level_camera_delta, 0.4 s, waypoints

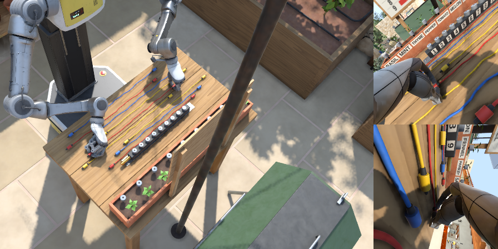R -263 1699 717, -56 57 -60, 73 0 -68, 0, tips 18 41 123, 18 65 124, 7 49 67, -11 46 60. L 122 1704 1123, -2 100 -1, -59 0 81, 0, tips 18 -40 121, 19 -64 123, 7 -48 67, -11 -47 60. Base. Camera 1708, 10 88 47, 99 -11 0

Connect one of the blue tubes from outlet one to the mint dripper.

R500499501500499500502t500499500i500502500m500499501r500500500 L500499500500500500502t500502499i501499499m500500500r500500500 B500500500
